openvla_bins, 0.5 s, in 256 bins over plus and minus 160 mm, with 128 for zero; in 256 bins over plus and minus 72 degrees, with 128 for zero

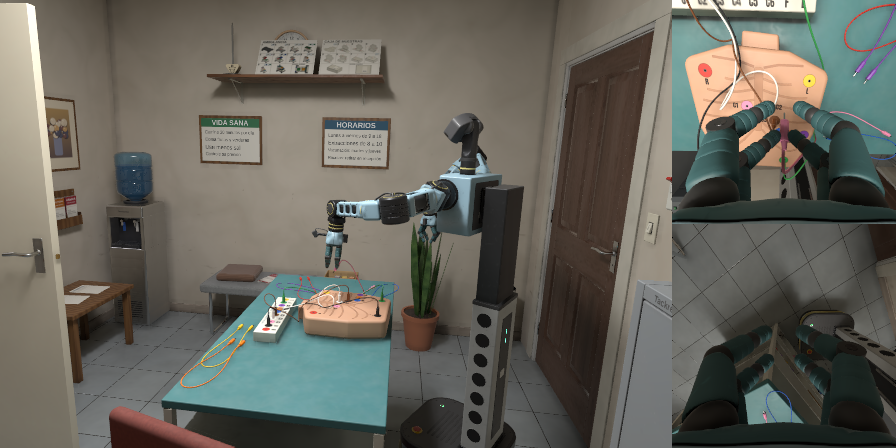R 489 81 2268, 5 97 25, 76 12 -64, 24, tips 18 -20 131, 19 20 131, -19 20 131, -19 -20 131. L -13 155 1690, -9 97 22, 12 -21 97, 17, tips 19 17 131, 19 -17 131, -19 -11 131, -19 12 131. Base. Camera 693, 2 -98 -19

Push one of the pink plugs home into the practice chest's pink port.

128 128 128 128 128 128 53 128 128 128 128 128 128 128 128 128 128 128 128 128 128 128 128 128 128 40 128 128 128 128 128 128 128 128 128 128 128 128 131 125 132
